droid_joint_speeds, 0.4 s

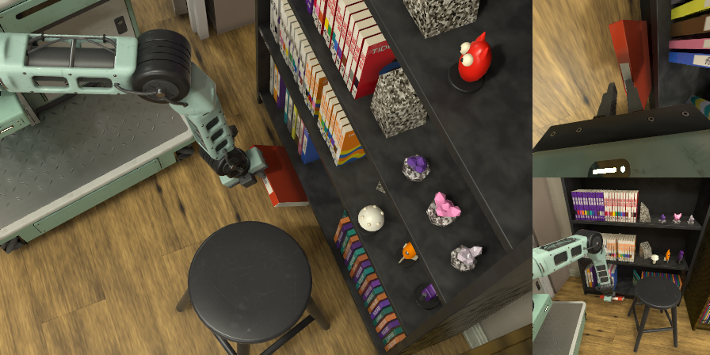R joints -61 87 -3 85 -38 -17 -71, 478 361 103, 6 38 -92, 15 91 39, 17. Torso joints 238. Camera 1037 38 1610, -33 21 -92, 52 85 0

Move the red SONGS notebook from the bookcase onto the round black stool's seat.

[-0.12, 0.08, -0.19, 0.11, 0.29, -0.53, -0.14, 0.81, 0.000]
